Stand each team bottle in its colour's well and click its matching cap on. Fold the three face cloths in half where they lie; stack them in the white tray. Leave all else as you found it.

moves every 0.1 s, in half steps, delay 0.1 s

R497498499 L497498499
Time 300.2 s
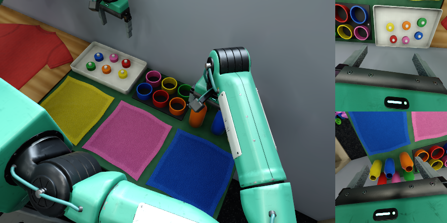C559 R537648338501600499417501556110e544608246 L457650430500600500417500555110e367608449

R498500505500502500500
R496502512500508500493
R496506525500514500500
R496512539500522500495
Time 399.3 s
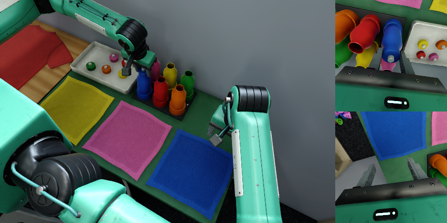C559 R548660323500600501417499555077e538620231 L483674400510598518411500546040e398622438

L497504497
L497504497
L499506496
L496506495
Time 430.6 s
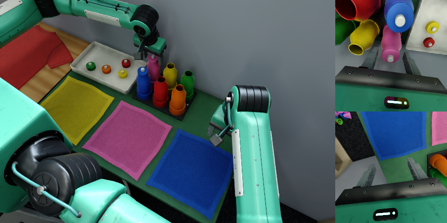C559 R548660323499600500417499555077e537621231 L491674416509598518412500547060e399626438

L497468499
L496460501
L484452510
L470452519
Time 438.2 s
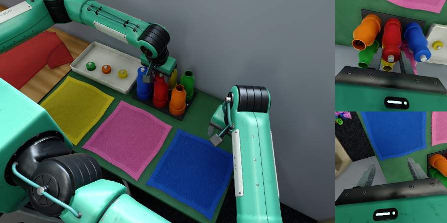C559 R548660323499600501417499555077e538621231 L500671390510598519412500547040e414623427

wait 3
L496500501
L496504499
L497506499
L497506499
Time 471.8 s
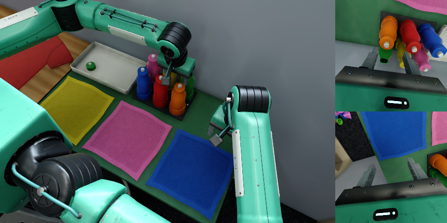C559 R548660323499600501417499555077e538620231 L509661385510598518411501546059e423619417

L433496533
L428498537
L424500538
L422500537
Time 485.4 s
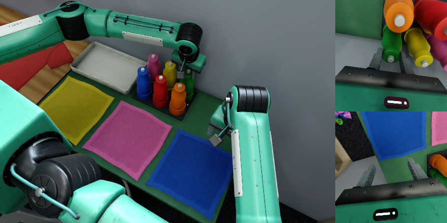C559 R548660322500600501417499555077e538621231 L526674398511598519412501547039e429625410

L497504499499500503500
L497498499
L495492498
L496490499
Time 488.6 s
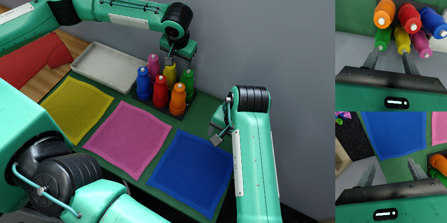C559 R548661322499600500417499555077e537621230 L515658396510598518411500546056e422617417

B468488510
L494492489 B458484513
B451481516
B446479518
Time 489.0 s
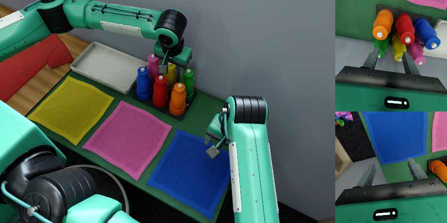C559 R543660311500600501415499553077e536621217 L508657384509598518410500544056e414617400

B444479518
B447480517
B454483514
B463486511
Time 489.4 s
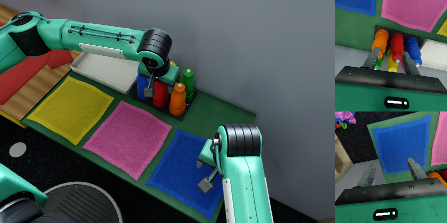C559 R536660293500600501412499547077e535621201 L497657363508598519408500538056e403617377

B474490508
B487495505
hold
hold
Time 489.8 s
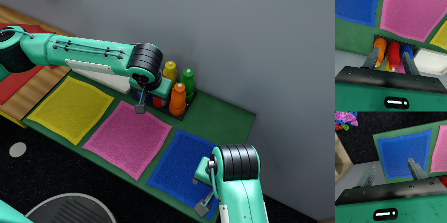C559 R535660288499600501411499546077e535620197 L494658358508598519407500537056e400617369

hold
hold
R496496495 L496496495
R492498503500502500500 L492498501500502500500
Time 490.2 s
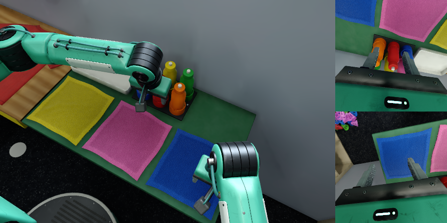C559 R535660288499600500411499546077e535621196 L494658358508598519407500537056e400617369

R488500508500504500500 L487502505500504500500
R480502511500506500500 L481502506500508500500
R477502512500510500497 L477502506498510501500
R472502518500512500500 L472502505499512503500
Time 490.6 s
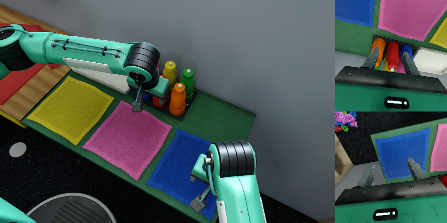C559 R532661291499600500414499551074e536619198 L491658359509598518409500542056e397618372

R467502522500514500500 L467504507501514502497
R462504524500516500500 L461506509501516502500
R457504528500518500500 L458506512499520503500
R452506533500520500500 L451506512497522503500
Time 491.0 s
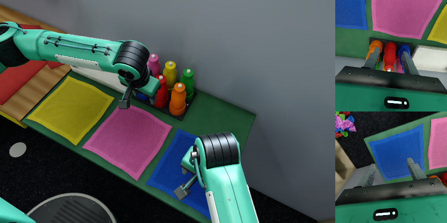C559 R524663296500600500421500561074e538616205 L483660362509598517415499553053e390620378

R447506537500522500497 L446510514499524503500
R441508539500526500500e512468559 L440512516499528504500e450506532
R436508543500528500500 L436510518498528505500
R433508544501528502500 L432510519498530505500
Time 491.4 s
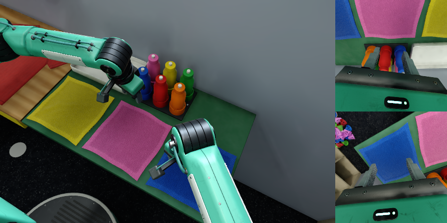C559 R512665306500600500434500575071e541609217 L471663365510599514428497569053e377622385

R431510547501530502497 L430512518499532504500
R432510549500532500500 L431512519499532504500
R430510549500532500500e499466591 L429512520498532505500
R430510547500530500500e494468593 L429514520498532505500
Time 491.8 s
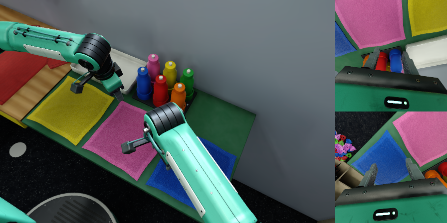C559 R497668317500600500453500588068e542602236 L456666370509599510448496585053e362625391

R430508547500530500496e490474594 L428512518499534504500
R431510547501530502500e485480592 L430512518499532504500
R432510549501532502500e479480594 L431512519498532505500
R432510549500532500500 L431514519498532505500
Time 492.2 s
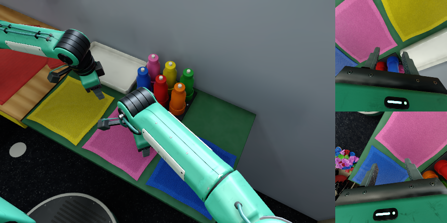C559 R482670328500600500476500597064e538597257 L440669374508599507471496596053e347628395

R432510549500530500497 L431512519499532504500
R431510547500530500500 L428512518499532504500
R430510547500532500500 L428512518498532505500e429502501
R430510549500532500500 L429514520498532505500
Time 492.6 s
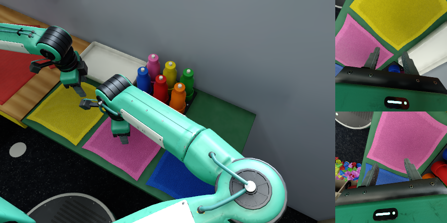C559 R466673340501600500500500600061e531594277 L425672379507600504496497600053e331629395

R432510549500530500497e456494581 L431514519499532504497
R432512549500530500500e451496578 L430514518500534506500
R431510547500530500500e449500574 L431512519500534506500
R431510547501532502500e446502571 L431514519499532504500
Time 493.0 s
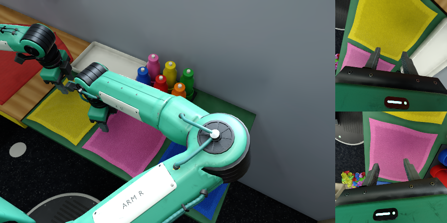C559 R451676351501600499523501597058e520593295 L409676384504600502522498597050e316630394

R434512548500530500496 L432518517498532505500
R436516547500528500500 L436526518498532505500
R437524545502528499500 L440536516499528504500
R444536540502518499500 L451544512501516502500
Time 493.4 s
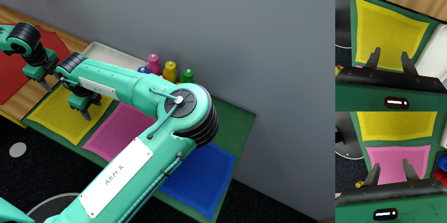C559 R437680362501600499545500589054e507595310 L395682388501600500545500590050e302632390

R454546533 L463548510
R467552522 L475550507
R477554514501498502497 L484552501501500502500e489516493
R488554508 L492548501e497512497
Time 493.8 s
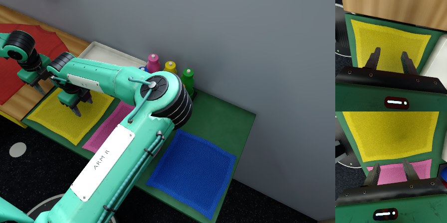C559 R428691368500600499547501588051e499602318 L388694390500600500547500588050e295636387

R494550502 L497542499500500500500
R496542501 L499536498
R499538498 L499532498
R501532497 L501526497
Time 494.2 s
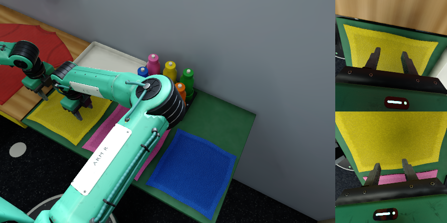C559 R427701369500600499546501589051e497609321 L388702390500600499547500589050e295639387

R501526497 L501520497
R501518497e495506504 L501516497
R501512497e495504504 L501510497
R499504498 L499504498
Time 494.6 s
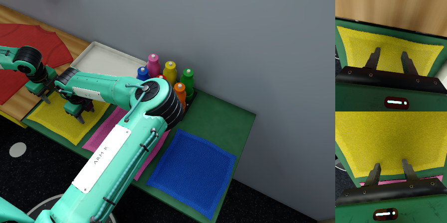C559 R428706369500600499546501589051e496611322 L388707390500600500547500588050e295641387

R499500498
hold
hold
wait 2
R502498495 L503498497
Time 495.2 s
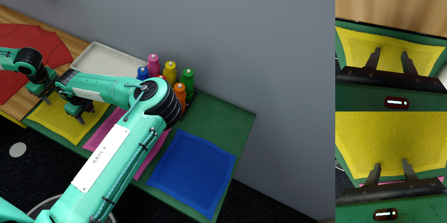C559 R427707369500600499546500589051e496611322 L388707390500600500547500588050e295641386

L505498496
hold
hold
hold
R506502504 L501502502
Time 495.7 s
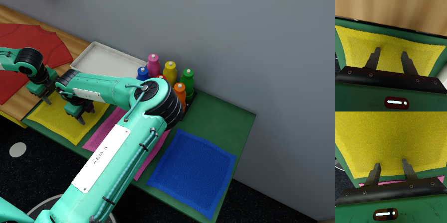C559 R428707369500600499546500589051e497611322 L388707390500600500547500588050e296641387

R508504512 L503506503
R507504508 L503506501
R503504501 L502504499
hold
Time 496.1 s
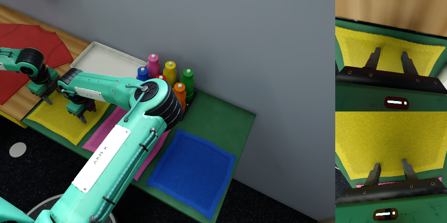C559 R429708371500600499546501589051e497612322 L388709391500600500547500588050e296642387

hold
hold
L501500497
R499502498 L501502497
R499504498 L499504496
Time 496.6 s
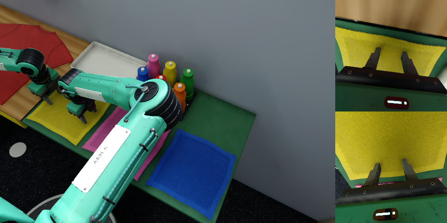C559 R429708371500600499546500589051e496612322 L389709391500600500547500588050e296642387

R501504497 L499504496
R501504497502500499497 L501504497500500500497
R501504497 L501506497
R501504497 L501506497500500500490
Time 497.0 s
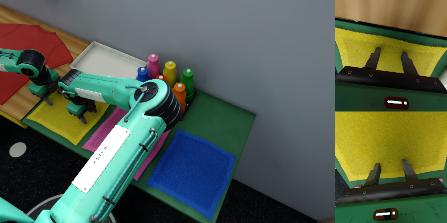C559 R429709371500600500546500589049e496613322 L388710391500600500547500588048e296643387

hold
L499504498500500500509
R501504497
R501504497498500501494 L501504497500500500494
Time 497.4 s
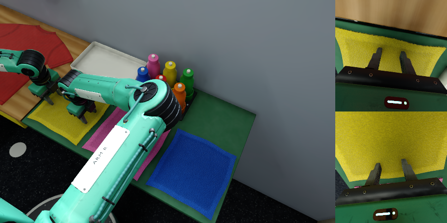C559 R429709371501600500546499589049e496613322 L388710391500600500547500588049e296643387

hold
hold
hold
R501504496500500500493 L499504498500500500493
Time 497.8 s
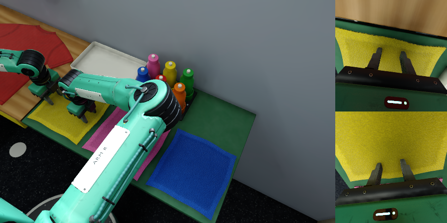C559 R429709371500600500546500589044e496613322 L389710391500600500547500588044e296643387

hold
R501504496500500500497
hold
R501506496498500501494 L499502498500500500492
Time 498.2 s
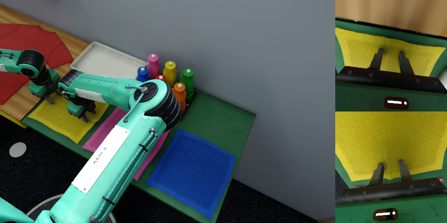C559 R429709371501600501547499588035e496613322 L389710391501600500547500588038e296643387

R501504496
L499504498
hold
R501504496500500500493 L499504498501500502493
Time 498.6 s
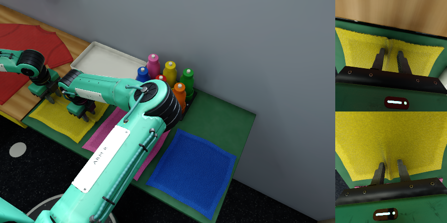C559 R429709371500600500547500588030e496613322 L388710391501600500547500588030e296643386

hold
hold
hold
R501506497498500501493 L501504497500500500493
hold
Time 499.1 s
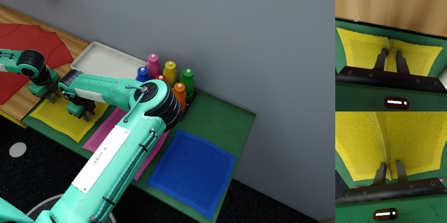C559 R429709371500600500547500588018e496613322 L388710391500600500547500588018e296643387

R501504497500500500500 L499504498500500500497
hold
R501504497500500500492 L502504499500500500494
hold
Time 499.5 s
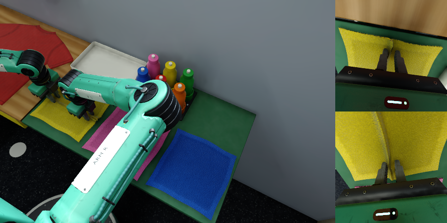C559 R429709371500600500547500588012e496613322 L388710391500600500547500588012e296643387

hold
hold
R501504497500500500495 L500504500500500500494
hold
R503506497
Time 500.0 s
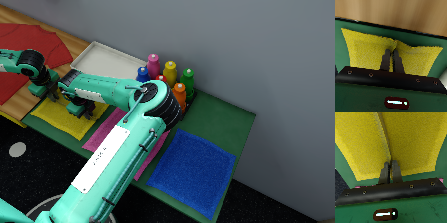C559 R428709371500600500547500588007e496613322 L388710390500600499547501588007e296643387

hold
L501504502
hold
R503504497
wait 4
R503506497 L501502502
hold
L501504502
R503504497
hold
hold
hold
R503506497
hold
hold
R503504497
hold
hold
hold
R503506497
hold
hold
R503504497
hold
hold
R503506497
hold
R503504497
hold
hold
hold
R503506497
hold
hold
R503504497
hold
hold
R503506497
hold
R503504497
hold
hold
hold
R503506497
hold
R503504497
hold
hold
hold
R503506497
hold
hold
R503500497 L501498502
R503494497501500497500 L503492501504498499500
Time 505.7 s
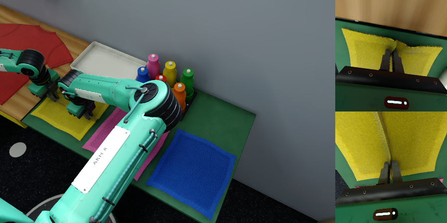C559 R428709371500600500547500588007e497613322 L388709390500600499547501588006e296643387

R504484499503500497500 L503482501506498498500
R504472501505500496500 L501472502508500497490
R505462502507500496500 L501462504509500497500
R503458503509500495500 L504456505509500497500
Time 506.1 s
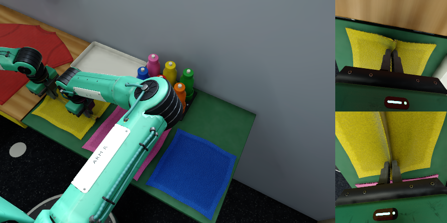C559 R429704371503600504546495588006e497609321 L389704391502600504546495588004e295640386

R507456508509500495500 L507454508509500497500
R510456511509500495500 L508456512509500495500
R511456515509500495500 L510456516509500495500
R510456518509500495500 L510456518511500496500
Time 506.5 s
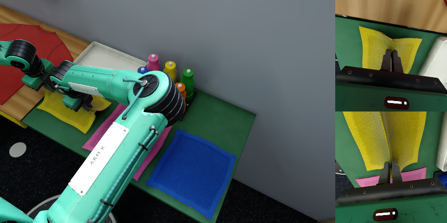C559 R431693375507599511546487588006e497602319 L391693395506599512546487588004e294637387

R513460519509500497500 L513458519511500496500
R514460523509500497500 L514460523509500495500
R514462523509500495500 L514462523509500495500
R513464521509500495500e492474496 L512462523511500496500
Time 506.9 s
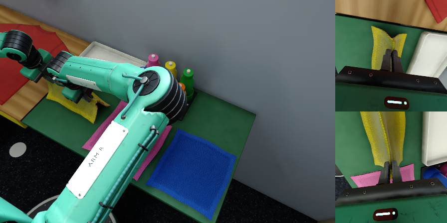C559 R434684380510598518546479587006e497596318 L394685400510598519545479587004e295634388

R510468518507500496500 L510466518509500497500e506484504
R509472514505500496500 L509472514508498497500e506484504
R507482508506500498500 L508480510
R508488506504500499500 L506488504504500499500
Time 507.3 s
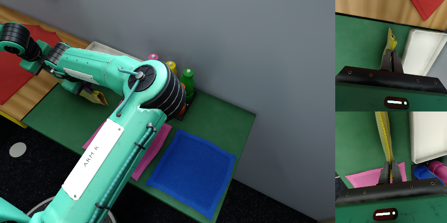C559 R435680384512597522545475586006e496592317 L395680404511597523545475586004e296631388

L503492501
hold
hold
hold
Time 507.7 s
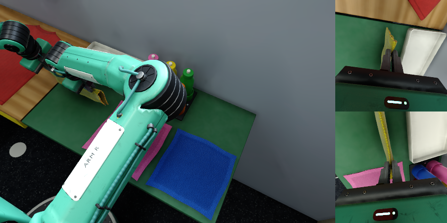C559 R436679384512597522545475586006e497592317 L395679404512596524545474586004e296631388

R501498497
hold
hold
hold
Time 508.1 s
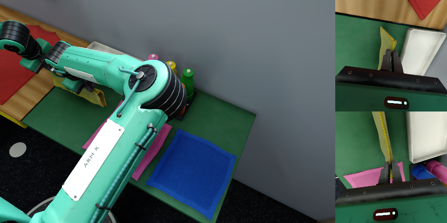C559 R436679384512597522545475586006e497592317 L395679404512596524545474586004e296631388

hold
hold
hold
hold
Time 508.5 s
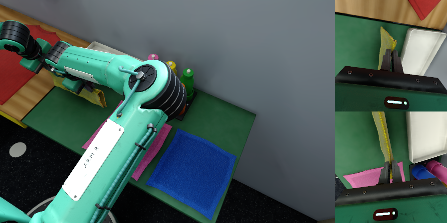C559 R436679384512597522545475586006e497592317 L395679404512596524545474586004e296631388

hold
hold
hold
hold
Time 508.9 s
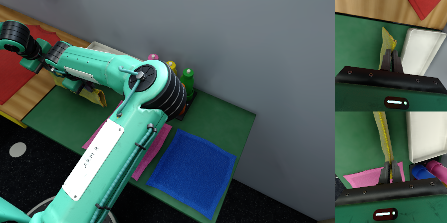C559 R436679384512597522545475586006e497592317 L395679404512596524545474586004e296631388

hold
hold
hold
hold
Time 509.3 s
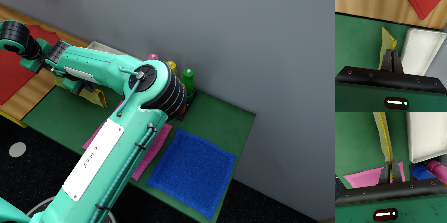C559 R436679384512597522545475586006e497592317 L395679404512596524545474586004e296631388

hold
hold
hold
R501500496 L501500496
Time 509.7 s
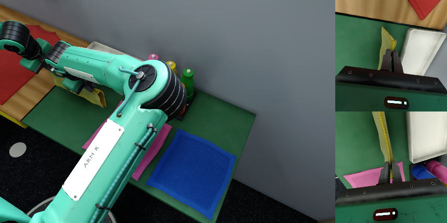C559 R436679384512597522545475586006e497592317 L395679404512596524545474586004e296631388

R498502494502500499500 L500502494502500499500
R497506492 L497506492
R497508491503500497500 L497508492504500499500
R494512489 L497510491
